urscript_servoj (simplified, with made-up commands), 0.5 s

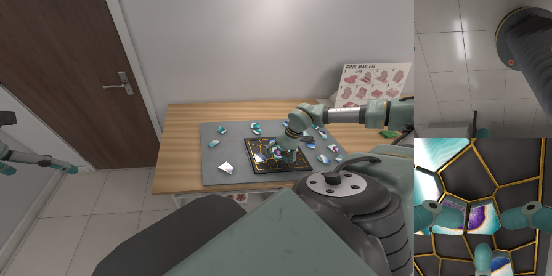R joints 47 99 -79 114 -116 68 65, 263 -540 42, 1 0 -100, -41 91 0, 40, tips 0 -29 132, 24 14 132, -24 14 132. L joints 106 49 -81 120 -116 129 -62, 395 220 316, 0 0 -100, 0 -100 0, 142, tips 0 82 147, 71 -41 147, -71 -41 147. Torso joints 429. Base. Head -31 48. Camera 92 -42 612, 57 -34 -75, -51 -86 0
right: servoj([0.8151, 1.7282, -1.3727, 1.9859, -2.0280, 1.1852, 1.1351])
right: rq_move(183)
right: set_thumb([0.000, -0.029, 0.132])
right: set_index([0.024, 0.014, 0.132])
right: set_middle([-0.024, 0.014, 0.132])
left: servoj([1.8553, 0.8527, -1.4113, 2.0918, -2.0214, 2.2479, -1.0810])
left: rq_move(0)
left: set_thumb([0.000, 0.082, 0.147])
left: set_index([0.071, -0.041, 0.147])
left: set_middle([-0.071, -0.041, 0.147])
set_torso([0.429])
set_base([0.000, 0.000, 0.0000])
set_head([-0.5390, 0.8392])

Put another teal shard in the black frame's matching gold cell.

right: servoj([0.8452, 1.6565, -1.2810, 1.7464, -1.9928, 1.3878, 1.5272])
right: rq_move(177)
right: set_thumb([0.000, -0.030, 0.132])
right: set_index([0.026, 0.015, 0.132])
right: set_middle([-0.026, 0.015, 0.132])
set_base([0.000, 0.000, -0.0002])
set_head([-0.5366, 0.8385])
